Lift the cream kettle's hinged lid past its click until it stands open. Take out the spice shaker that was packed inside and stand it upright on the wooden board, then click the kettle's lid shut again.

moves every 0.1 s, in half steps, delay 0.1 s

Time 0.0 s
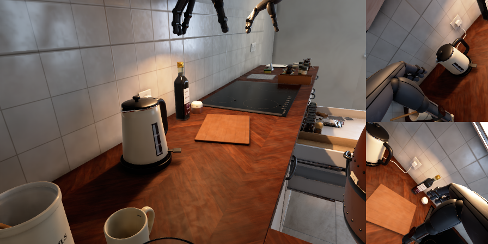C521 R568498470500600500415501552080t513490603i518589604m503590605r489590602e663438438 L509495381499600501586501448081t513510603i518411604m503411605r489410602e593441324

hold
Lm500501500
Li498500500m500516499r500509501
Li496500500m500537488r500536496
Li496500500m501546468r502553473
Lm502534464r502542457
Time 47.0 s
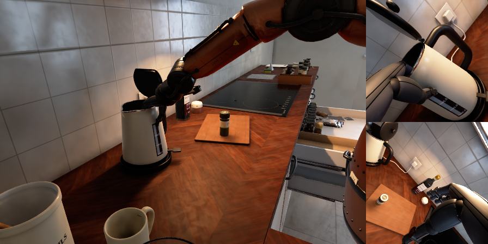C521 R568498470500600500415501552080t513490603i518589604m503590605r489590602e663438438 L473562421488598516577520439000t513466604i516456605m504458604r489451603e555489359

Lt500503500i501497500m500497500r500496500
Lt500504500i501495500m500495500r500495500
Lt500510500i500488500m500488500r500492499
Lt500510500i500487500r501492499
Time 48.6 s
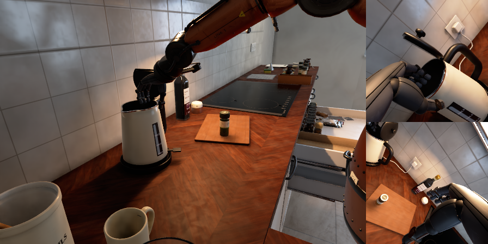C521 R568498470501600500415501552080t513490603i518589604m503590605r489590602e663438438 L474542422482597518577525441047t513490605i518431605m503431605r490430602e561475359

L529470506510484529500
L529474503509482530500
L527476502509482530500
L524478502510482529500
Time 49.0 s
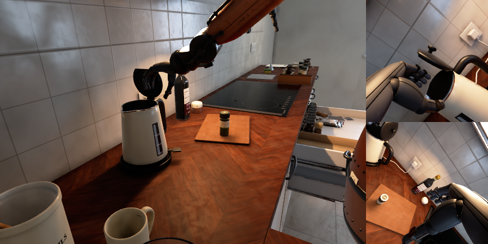C521 R568498470501600500415501552080t513490603i518589604m503590605r489590602e663438438 L479535424459589521576546453047t513491605i518431605m503431605r490430602e570465364

L522480502510482529500
L520482504509482530500
L519482508509482530500
L515484513509482530500
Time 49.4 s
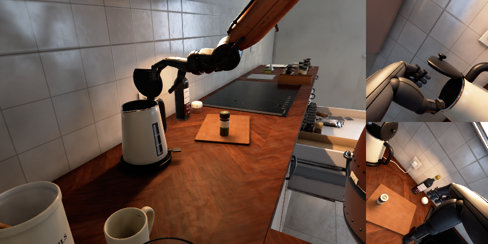C521 R568498470501600500415501552080t513490603i518589604m503590605r489590602e663438438 L483530424438576520568565468047t513491605i518431605m503431605r490430602e576463371

L513488519509482530500
L509488523509482530500
L506490531510482529500
L501492540510484529500
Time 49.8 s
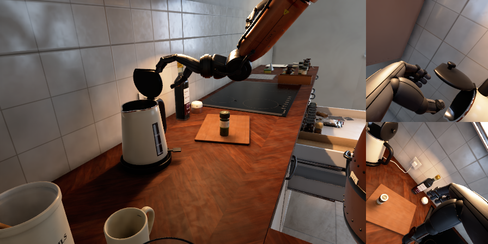C521 R568498470501600500415501552080t513490603i518589604m503590605r489590602e663438438 L485527428420558515555581481047t513491605i518431605m503431605r490430602e579470382

L497494551510484532500
L493496559509482530500
L490498562508484528500
L489498558507488524500
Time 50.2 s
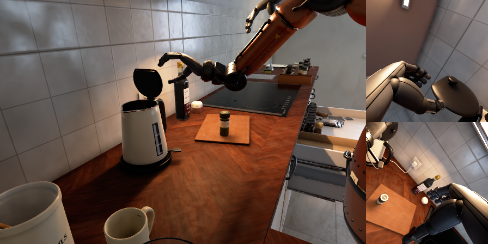C521 R568498470500600500415501552080t513490603i518589604m503590605r489590602e663438438 L484525440408538507537593494047t513491605i518431605m503431605r490430602e579487393

L493500541506492515500
L496498520504496508500
L499496507
hold
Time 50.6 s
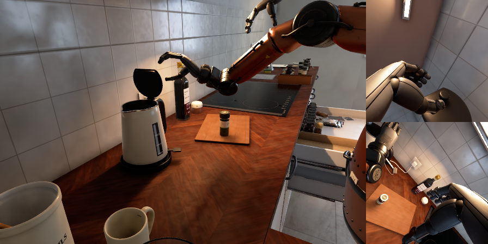C521 R568498470500600500415501552080t513490603i518589604m503590605r489590602e663438438 L482525447404528503528596499047t513491605i518431605m503431605r490430602e579498396

L500500500
hold
hold
Lt500502500i499497501m500504499r500501500
Lt500508501i498490501m500516491r500513496
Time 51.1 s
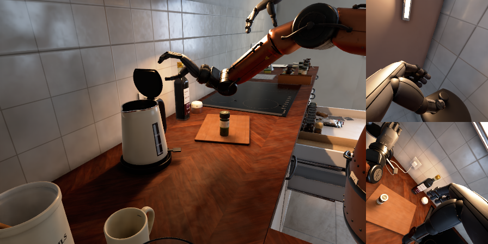C521 R568498470500600500415501552080t513490603i518589604m503590605r489590602e663438438 L482525447404528503528596499048t513491605i517430605m503432605r490430602e578498396

Lt500515500i496485500m501527477r501528483
Lt500516499i496485498m502526467r502533464
Lt500511498m502515469r502522462
Lt500506498
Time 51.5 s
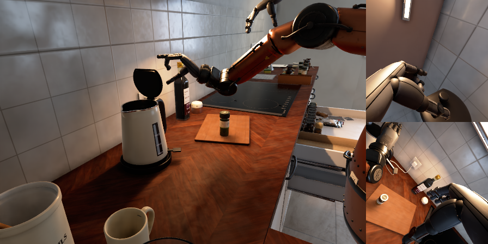C521 R568498470500600500415501552080t513490603i518589604m503590605r489590602e663438438 L482525447404528503528596499058t513508604i513413604m505462571r491466568e578498396

Lt500503499
Lm500500497r500500495
Lr500499497
hold
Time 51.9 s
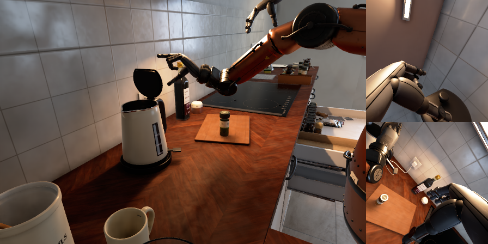C521 R568498470500600500415501552080t513490603i518589604m503590605r489590602e663438438 L482525447404528503528596499060t512511603i513412604m505463563r492467556e578498396

hold
L491502498t500488501i500506501
L479506494500498500500t500483501i500512501
L469510490i500512501
L464514491t500488500i500508499
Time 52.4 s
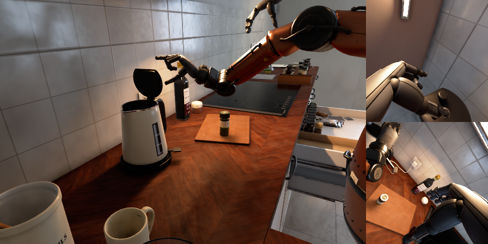C521 R568498470500600500415501552080t513490603i518589604m503590605r489590602e663438438 L479526446404528502528596499042t513497604i513422606m505463563r492466556e576502395

L460514488i500508499
L464512491t500488500i500510499
L474508494t500489500i500512500
L485504496t500501500i500501500
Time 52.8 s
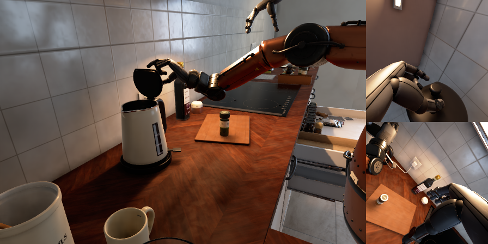C521 R568498470500600500415501552080t513490603i518589604m503590605r489590602e663438438 L471529444404528502528596499024t513485604i513434605m505463563r492466556e572511393

Lt500497499i500505499m500500499r500500498
Lt501491498i501510498m500500497r500500497
Lt501492499i501508499
Lt501492499i501508499m500500497r500500498
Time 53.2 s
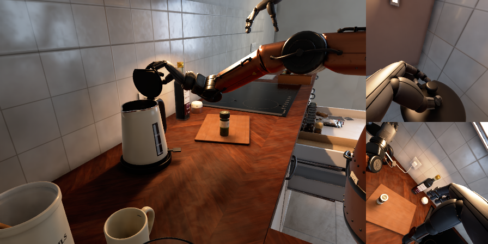C521 R568498470500600500415501552080t513490603i518589604m503590605r489590602e663438438 L469529444404528502528596499013t513478603i513443604m505463560r492466554e572512392

Lt500494499i500506499m500500497r500500498
L500500500500498500500r500500498
Lt500495499i500505499m500500497r500500498
Lt500494499r500500498
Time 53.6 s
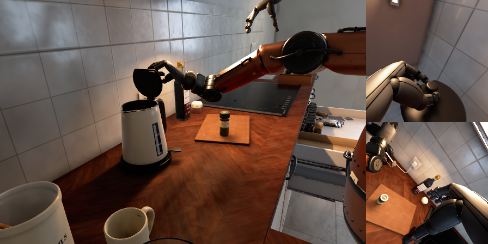C521 R568498470500600500415501552080t513490603i518589604m503590605r489590602e663438438 L469529444404528501528596499007t513474603i513447604m505463557r492466551e572513393

Li501505499m500500498r500500498
Lt500494499i501506499m500500498r500500498
Lt500493499i501507499m500500498r500499498
Lt500493498i501508498m500499498
Lt500492498i501508498r500499499
Lt500491498i501509498r500499499
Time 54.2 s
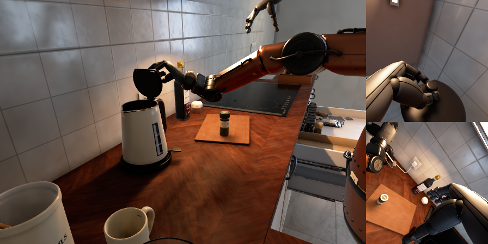C521 R568498470500600500415501552080t513490603i518589604m503590605r489590602e663438438 L469529444404528501528596499005t513473604i513448605m506462553r492464548e572513393

hold
hold
Lt500490497i502510497
hold
hold
hold
L497500497
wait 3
L498500496505500497500
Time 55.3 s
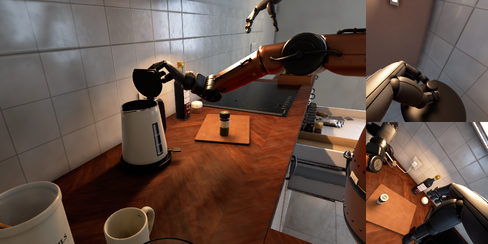C521 R568498470500600500415501552080t513490603i518589604m503590605r489590602e663438438 L469529444404528501528596499005t514473604i513448605m506462553r492464547e572513392

L495498491512500495500
L492498488518502491500
L488498483524502486500
L487500479528500484500
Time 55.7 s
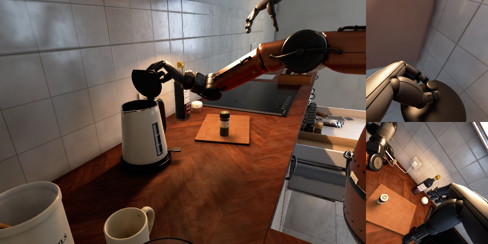C521 R568498470500600500415501552080t513490603i518589604m503590605r489590602e663438438 L468529442406533505534594509005t514473604i513448605m506462553r492464547e571508391

L488502477530500483500
L488502477531500481500
L485504477534500481500
L487506479532500483500t498491497
